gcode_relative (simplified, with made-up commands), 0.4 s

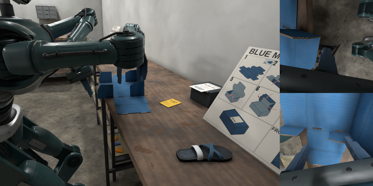R 447 -53 89, -6 -2 -100, 99 11 -6, 86. L 280 23 24, 35 -13 -93, -90 22 -37, 0. Base. Camera 181 -793 339, 37 85 -37, 92 -39 2

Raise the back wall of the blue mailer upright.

T1 G91 G1 X0.0 Y0.0 Z0.0 A0.0 B0.0 C0.0 S86.4
T2 G91 G1 X5.0 Y-2.2 Z-21.2 A1.2 B-1.9 C0.0 S0.2
